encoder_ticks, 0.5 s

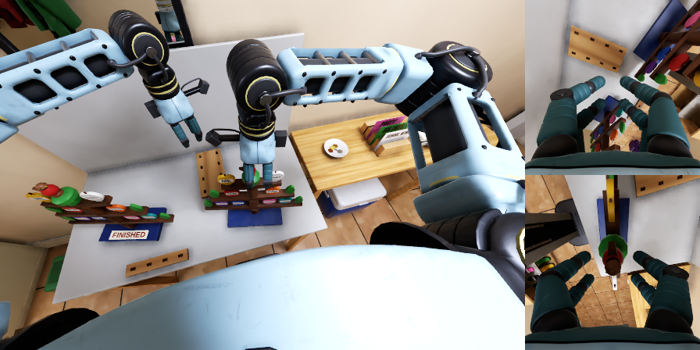R joints 93 33 -81 125 -81 97 -76, 329 -58 306, -1 1 -100, 98 -20 -1, 55, tips 19 -36 131, 19 35 131, -19 36 131, -19 -36 131. L joints 100 31 -92 94 -82 92 -95, 483 98 301, 0 0 -100, -93 -38 0, 19, tips 19 17 131, 19 -17 131, -19 -18 131, -19 17 131. Torso joints 777. Base. Head -14 60. Camera 118 -16 660, 48 -12 -87, -24 -97 0
3107,2424,1131,3469,1126,3150,1188,55,19,-36,131,19,35,131,-19,36,131,-19,-36,131,3183,2403,998,3115,1119,3098,964,19,19,17,131,19,-17,131,-19,-18,131,-19,17,131,777,0,0,2048,1890,2732

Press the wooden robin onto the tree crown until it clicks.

3114,2421,1140,3463,1139,3160,1188,39,19,-24,131,19,23,131,-19,24,131,-19,-24,131,3182,2403,998,3115,1118,3098,964,18,19,18,131,19,-18,131,-19,-18,131,-19,17,131,777,0,0,2048,1889,2731
